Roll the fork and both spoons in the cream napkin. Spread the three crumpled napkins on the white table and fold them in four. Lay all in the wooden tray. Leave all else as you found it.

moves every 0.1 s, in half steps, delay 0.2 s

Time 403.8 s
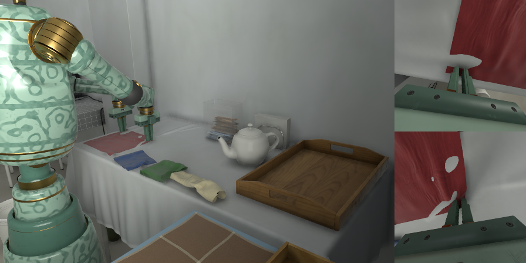C518 R437625599500600501572499570009e435554529 L395626638500600500431500428009e328553621

R500506494497500500497 L499500499500500500497
hold
R500506497500500500505
R500506497 L501500499500500500506
R498506496500500500495
L500500500500500500495
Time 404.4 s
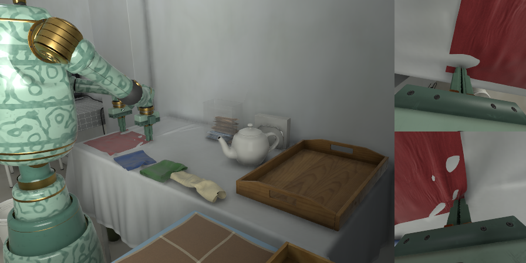C518 R437625599500600500571500570005e435554529 L395626638500600500431500428002e327553621

hold
hold
hold
hold
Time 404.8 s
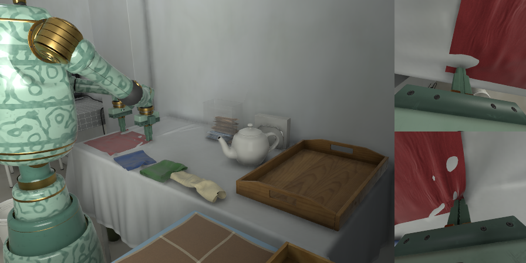C518 R437625599500600501571499570002e435554528 L395626638500600500431500428000e327553621

L500490500500500500510
L500482500500500500514
L503484503
L507492504499500501509
L509498505
